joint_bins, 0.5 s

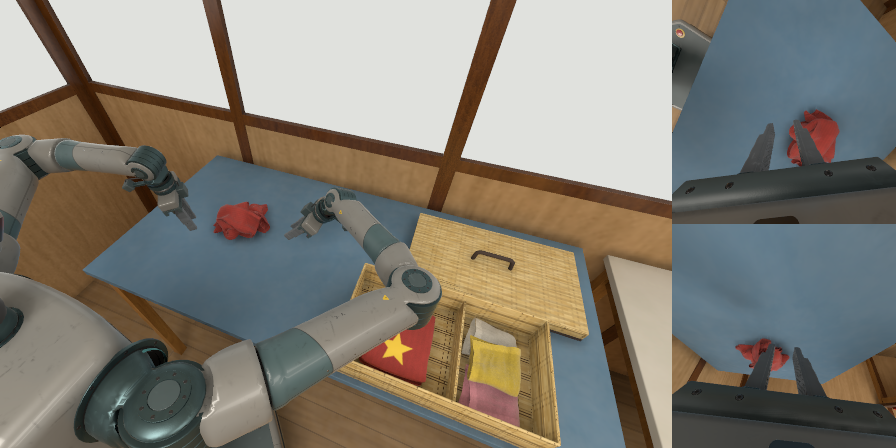R joints 80 42 -87 93 -68 56 -49, 648 -85 902, 0 66 -75, -100 0 0, 34. L joints 93 48 -90 126 83 -89 29, 530 218 942, 16 0 -99, 74 66 13, 36. Torso joints 663. Base. Camera 64 -476 1658, 64 26 -72, 38 -93 1

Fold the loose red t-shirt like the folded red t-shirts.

95 107 148 90 151 117 82 67 127 125 129 127 126 128 138 71 128 128 128 128
